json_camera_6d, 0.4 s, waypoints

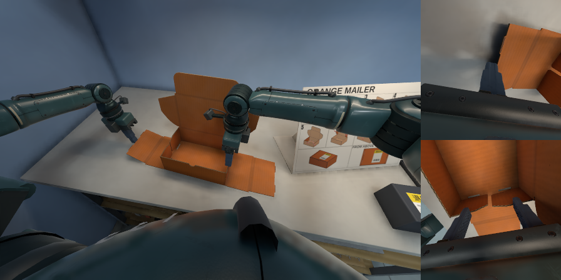R 71 43 532, 1 67 74, 28 -72 64, 78. L -316 -3 641, 21 70 68, 94 6 -35, 0. Base. Camera 509, 0 -68 -74
{"right": {"position": [0.071, 0.043, 0.532], "rotation": [-0.960, -0.202, 0.196, 0.281, -0.717, 0.638], "gripper": 0.078}, "left": {"position": [-0.316, -0.003, 0.641], "rotation": [0.282, -0.708, 0.647, 0.937, 0.057, -0.345], "gripper": 0.000}, "base": [0.000, 0.000, 0.000]}

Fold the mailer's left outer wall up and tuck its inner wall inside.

{"right": {"position": [0.071, 0.054, 0.544], "rotation": [-0.960, -0.201, 0.194, 0.279, -0.704, 0.653], "gripper": 0.079}, "left": {"position": [-0.279, -0.008, 0.623], "rotation": [0.286, -0.708, 0.645, 0.848, -0.126, -0.515], "gripper": 0.000}, "base": [0.000, 0.000, 0.000]}
